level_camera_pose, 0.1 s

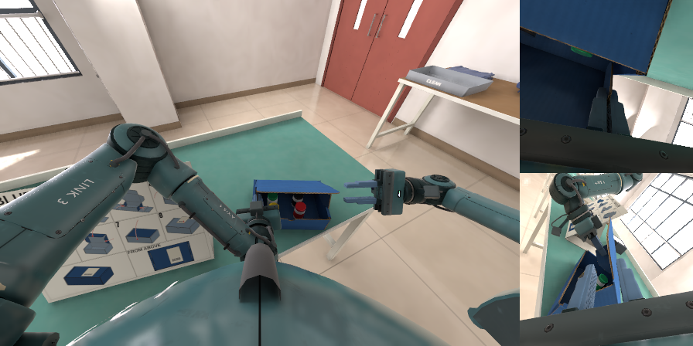R 234 369 287, -100 8 2, -5 -80 60, 28. L -6 449 324, -2 36 93, -99 11 -7, 2. Base. Head 0 46. Camera 566, 0 72 70, 100 0 0
R559592322400508502495420560028 L498612331498536593401511493002 B500500500 E500500

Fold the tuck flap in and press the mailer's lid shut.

R552591322400500501501423564028 L498612331497535594401511493000
